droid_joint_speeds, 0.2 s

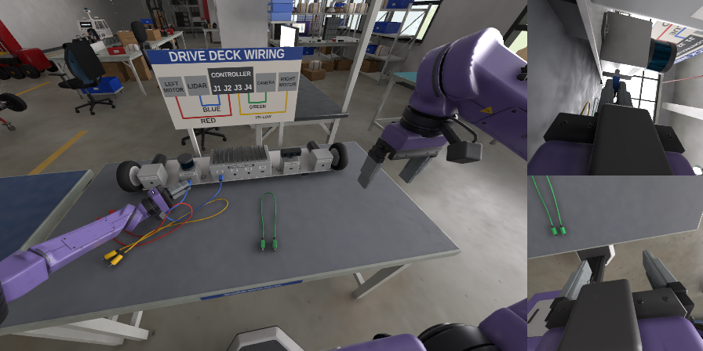R joints 159 72 58 114 2 -148 103, 365 -325 1108, 0 0 -100, 0 -100 0, 94. L joints 80 54 69 74 54 -50 -34, 665 220 862, 59 -80 1, 0 1 100, 11. Torso joints 657. Base. Camera 132 -13 1378, 72 -12 -68, -16 -99 0

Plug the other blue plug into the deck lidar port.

[-0.01, 0.00, 0.00, -0.01, -0.01, 0.00, -0.01, 0.00, -0.01, -0.07, 0.00, -0.11, 0.00, -0.04, 0.06, 1.00, 0.000, 0.000, 0.000, 0.00]
